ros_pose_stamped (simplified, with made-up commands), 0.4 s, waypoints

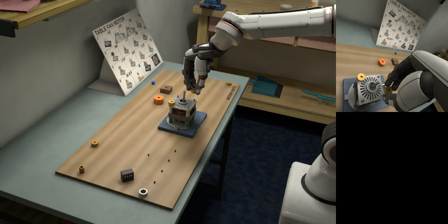R 570 -70 165, 2 -1 -100, 77 -63 2, 14, tips 21 48 176, 33 83 178, 9 84 178, -15 61 79, -31 59 72. Base. Camera 213 1103 766, 31 -81 -50, -92 -38 4
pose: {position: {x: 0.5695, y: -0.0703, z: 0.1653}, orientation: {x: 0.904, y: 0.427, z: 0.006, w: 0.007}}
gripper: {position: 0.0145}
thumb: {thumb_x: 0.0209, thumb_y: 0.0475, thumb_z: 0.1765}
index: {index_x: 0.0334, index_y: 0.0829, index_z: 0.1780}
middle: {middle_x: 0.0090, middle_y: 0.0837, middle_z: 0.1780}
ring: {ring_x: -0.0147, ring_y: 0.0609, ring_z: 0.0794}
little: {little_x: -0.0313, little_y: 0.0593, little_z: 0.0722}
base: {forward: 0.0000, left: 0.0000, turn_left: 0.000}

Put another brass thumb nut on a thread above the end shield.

pose: {position: {x: 0.5664, y: -0.0720, z: 0.1495}, orientation: {x: 0.904, y: 0.427, z: 0.005, w: 0.008}}
gripper: {position: 0.0003}
thumb: {thumb_x: 0.0228, thumb_y: 0.0574, thumb_z: 0.1735}
index: {index_x: 0.0325, index_y: 0.0782, index_z: 0.1762}
middle: {middle_x: 0.0085, middle_y: 0.0788, middle_z: 0.1760}
ring: {ring_x: -0.0149, ring_y: 0.0608, ring_z: 0.0793}
little: {little_x: -0.0306, little_y: 0.0592, little_z: 0.0723}
base: {forward: 0.0000, left: -0.0001, turn_left: 0.000}
